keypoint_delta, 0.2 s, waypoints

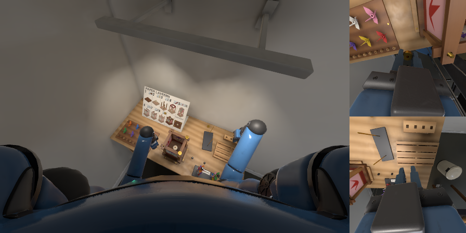R 393 708 269, 6 99 9, 98 -3 -22, 18. L -150 812 270, 1 100 1, 65 0 -76, 25. Base. Camera 965, 0 84 54, 100 0 0

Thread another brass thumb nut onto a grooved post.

R500500500 L509466508487499519514499478 B500500500
